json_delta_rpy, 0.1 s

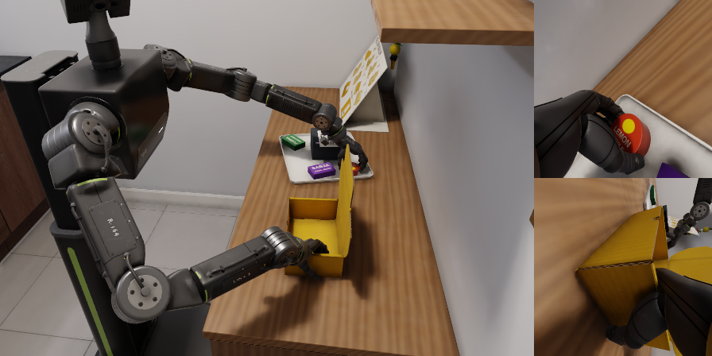R 538 -105 18, 54 -2 -84, 4 100 0, 29, tips 12 17 104, 17 58 105, 4 59 105, -10 60 102, -23 59 92. L 635 368 23, 0 0 -100, -100 6 0, 51, tips 13 -9 105, 17 -73 105, 3 -73 105, -10 -68 102, -23 -70 91. Base. Camera 526 -858 801, -12 82 -56, 99 13 -2

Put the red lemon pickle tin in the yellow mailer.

{"right": {"grip": 0.38}, "left": {"grip": 0.45}}
